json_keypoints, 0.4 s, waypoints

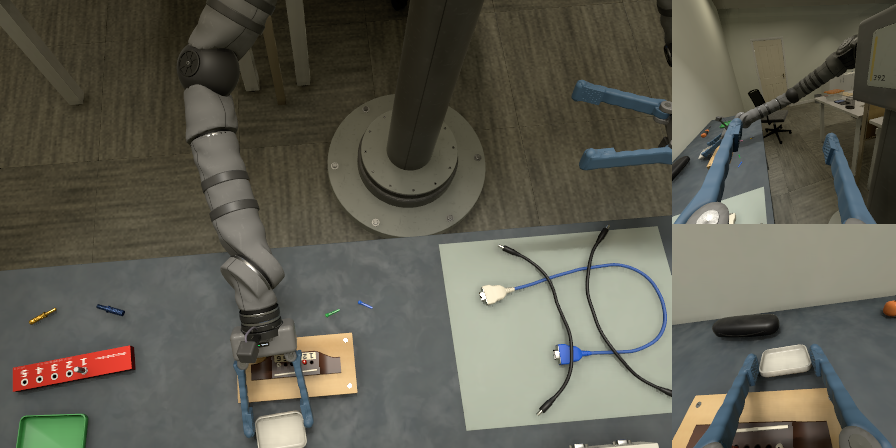R 815 -362 33, 88 10 -46, 11 -99 0, 79. L 441 103 295, -20 -98 -7, -93 21 -29, 124. Camera 815 -258 1001, -33 0 -95, 5 100 -1
{"right": {"points": [709.3, -374.3, 89.1, 809.4, -313.1, 33.5, 820.4, -411.5, 33.4]}, "left": {"points": [464.7, 220.0, 303.2, 373.8, 117.8, 273.7, 508.1, 87.6, 316.1]}}

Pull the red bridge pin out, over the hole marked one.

{"right": {"points": [707.3, -374.2, 73.4, 807.5, -318.3, 16.9, 817.3, -406.5, 16.7]}, "left": {"points": [465.2, 220.0, 302.9, 374.4, 117.7, 273.5, 508.7, 87.6, 315.7]}}
